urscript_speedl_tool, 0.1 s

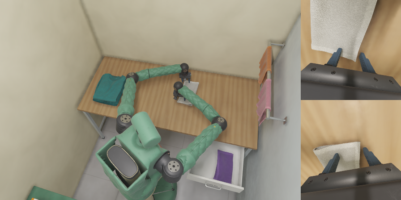R 116 1841 1165, 11 99 -3, -95 11 28, 74. L 187 1842 1377, 12 99 -3, -95 13 28, 56. Base. Camera 2698, -8 84 54, 100 10 0

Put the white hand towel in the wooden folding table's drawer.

speedl(in_tool([-0.004, 0.003, 0.059, 0.00, 0.00, 0.00]), a=5) # right
rq_move(84) # right
speedl(in_tool([-0.001, 0.009, 0.055, 0.00, 0.00, 0.00]), a=5) # left
rq_move(126) # left
set_base([0.000, 0.000, 0.00])
